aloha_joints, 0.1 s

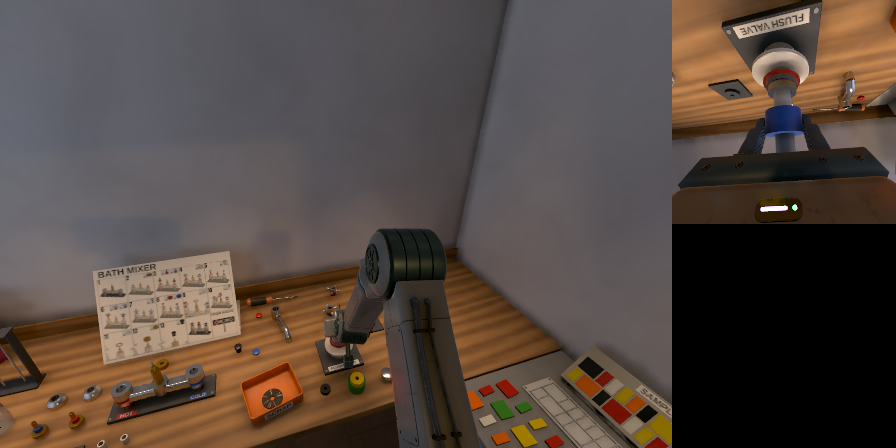R joints 5 44 8 112 8 -24 -11, 691 12 138, 73 1 -68, -2 100 0, 50. Torso joints 595. Base. Camera 14 135 839, 88 -15 -45, -16 -99 0
[0.088, 0.773, 0.133, 1.958, 0.139, -0.413, -0.199, 0.45, 0.595, 0.000, 0.000, 0.000]

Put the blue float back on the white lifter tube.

[0.091, 0.829, 0.136, 1.948, 0.126, -0.459, -0.195, 0.41, 0.595, 0.000, 0.000, 0.000]
